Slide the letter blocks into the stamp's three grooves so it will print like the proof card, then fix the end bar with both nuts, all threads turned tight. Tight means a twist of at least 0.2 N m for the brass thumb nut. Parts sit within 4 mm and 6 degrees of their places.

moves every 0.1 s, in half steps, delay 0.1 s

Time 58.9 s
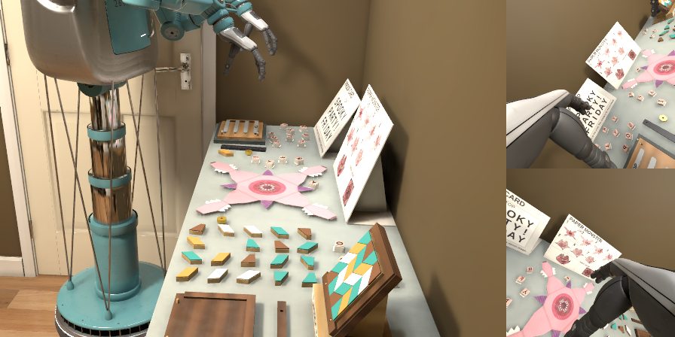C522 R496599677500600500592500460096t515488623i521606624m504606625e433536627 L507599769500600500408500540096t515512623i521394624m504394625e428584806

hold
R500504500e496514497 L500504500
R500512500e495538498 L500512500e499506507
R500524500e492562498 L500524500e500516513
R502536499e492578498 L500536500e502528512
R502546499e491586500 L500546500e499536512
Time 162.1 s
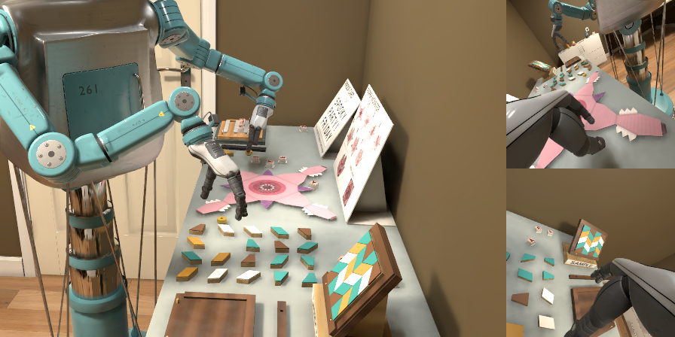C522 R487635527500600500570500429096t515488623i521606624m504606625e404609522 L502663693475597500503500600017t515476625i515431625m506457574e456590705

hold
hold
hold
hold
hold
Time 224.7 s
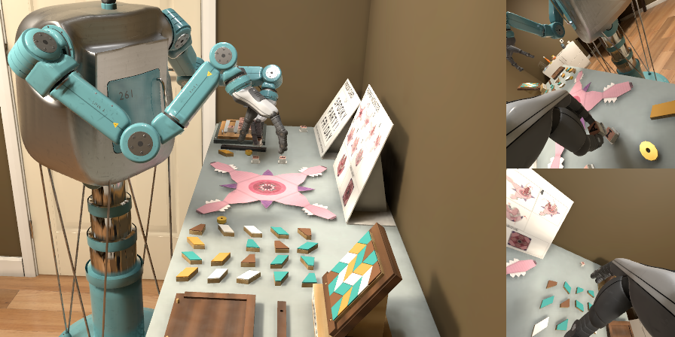C522 R512620593500600500588500452096t515488623i521606624m504606625e442617581 L505664722500600500525500597009t515470624i516437625m507455563e443613749

B483532551
B486528543
B489522534
B492516525
B496509515
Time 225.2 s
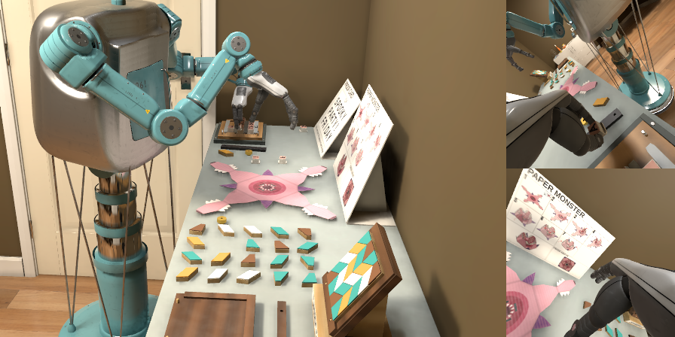C522 R517620630500600500595500468096t515488623i521606624m504606625e450618603 L489664756500600500508500600009t515470624i516437625m507455563e425613770

hold
hold
hold
hold
hold
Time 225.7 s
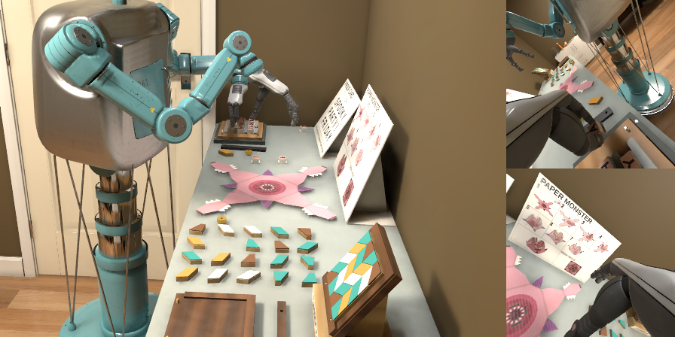C522 R518620632500600500595500469096t515488623i521606624m504606625e451618604 L487664758500600500507500600009t515470624i516437625m507455563e424613771

hold
hold
L492514506500498500500
L486526512
L483530511500498500500
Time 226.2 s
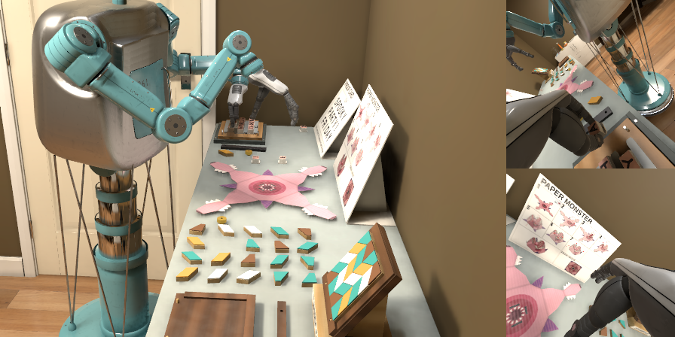C522 R518620633500600500595500470096t515488623i521606624m504606625e451618605 L486666760500600500506500600009t515470624i516437625m507455563e423614770

L487524509500498500500
L490516507
hold
hold
hold
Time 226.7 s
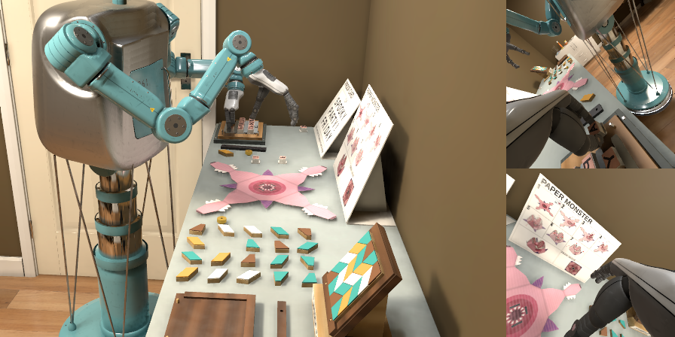C522 R518620633500600500595500470096t515488623i521606624m504606625e451618605 L484670761500600500505500600009t515470624i516437625m507455563e422615770

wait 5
L501500497
hold
hold
hold
L500506500500496500500t502487497i502514495
L501512502500494500500
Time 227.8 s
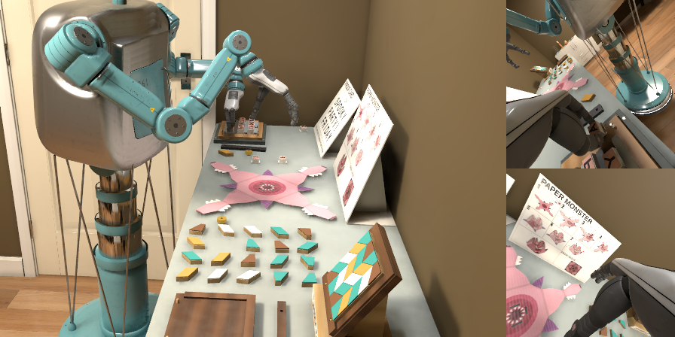C522 R518620633500600500595500470096t515488623i521606624m504606625e451618605 L484670761500600500504500600009t515470624i516437625m507455563e421615770

L501514502
L500512500500498500500
L501512502
L501510506
L500504513
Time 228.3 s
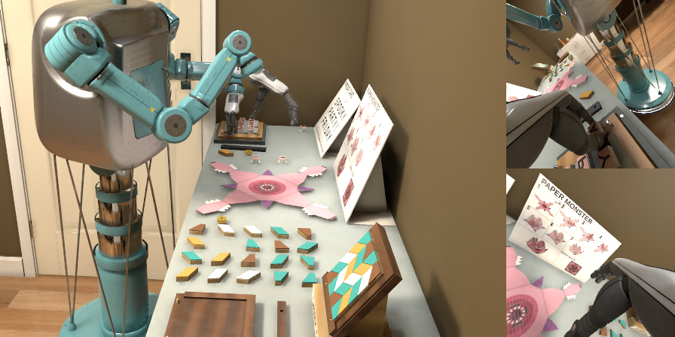C522 R517620633500600500595500470096t515488623i521606624m504606625e451618605 L484673762500600500502500600009t516471624i516437625m507455563e422616769

L501504522t501489497i501510497
L500504534t500497499i500504499
L500504543t500501500i501500500
L502502542t500502500i501499500
L503502535t500502500i500499500
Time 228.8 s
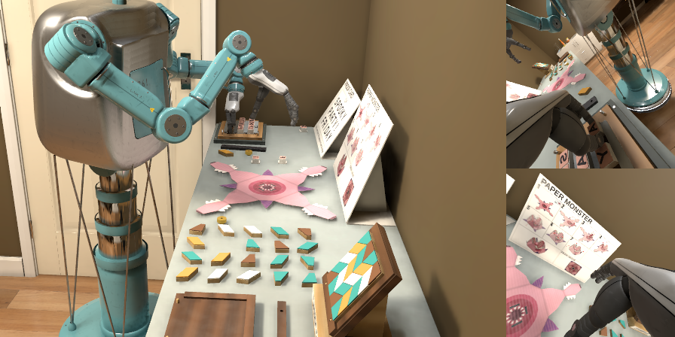C522 R517620633500600500595500470096t515488623i521606624m504606625e451618605 L484674770500600500502500600012t515472624i516435625m507455563e425614771

L501500520t500502500i500498500
Lt500502500
hold
Lt500502500i499499500m500501505
Li499498500m500502507
Lm500502507
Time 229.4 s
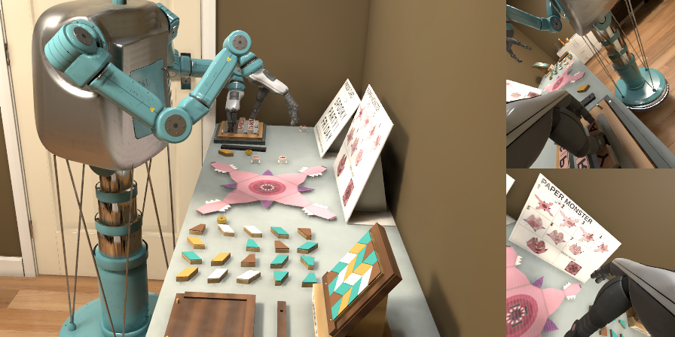C522 R518620633500600500595500470096t515488623i521606624m504606625e451618605 L485674773500600500502500600015t515475624i516433625m507456565e426613771

Li500498500m499500506
Lm499499504
L500494500m500500502
L500484500m500500502
L505470502500492500500t500502500i500498500
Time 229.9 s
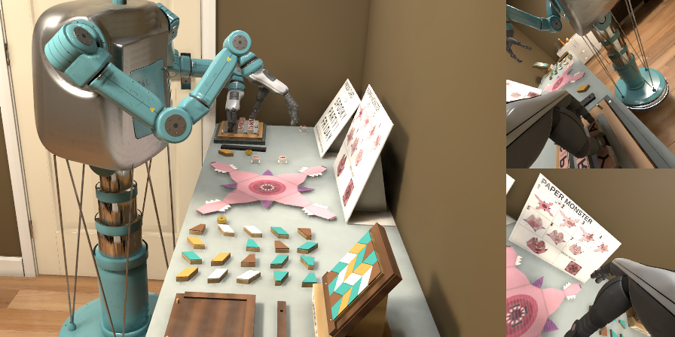C522 R518620633500600500595500470096t515488623i521606624m504606625e451618605 L485673773500600500502500600017t515476624i515431625m506457573e425613772

L516458505499476503500m500499501
L533458512499456507500
L550470516497434511500
L563486520495420512500
L567496523495414512500
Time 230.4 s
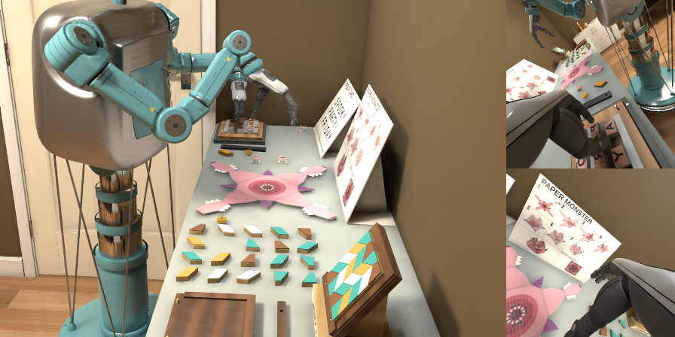C522 R518620633500600500595500470096t515488623i521606624m504606625e451618605 L492664775494600498464500593020t515477624i515429625m506456574e427613772

L567500523494414510500
L565500524490414507500
L565500524489414506500
L565502524489414506500
L564502522488414504500
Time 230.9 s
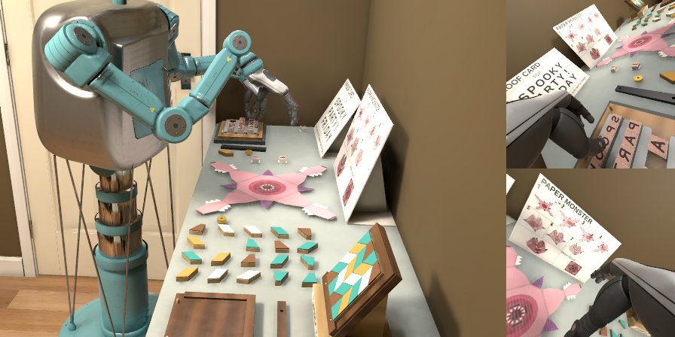C522 R518620633500600500595500470096t515488623i521606624m504606625e451618605 L510663781492598483409500541020t515477624i515429625m506456574e431617768

L562502523489414501500
L562500523487414498500
L561502521488414495500
L561502521490414494500
L561502520490414494500
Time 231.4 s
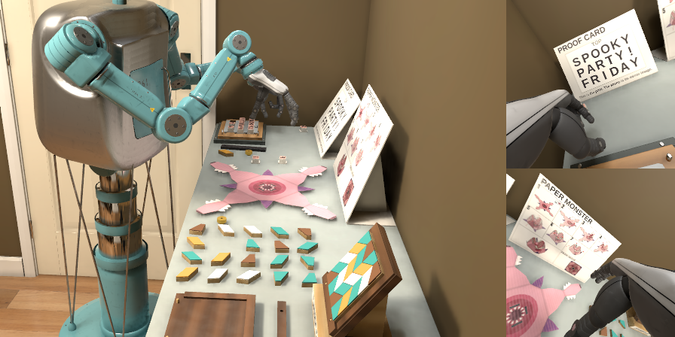C522 R517620633500600500595500470096t515488623i521606624m504606625e451618605 L527664786510595471407499464020t515477624i515428625m506456574e435624762

L562500519491414491500
L563500516493414490500
L563504516494414489500
L561510517496414488500
L555520514498414488500
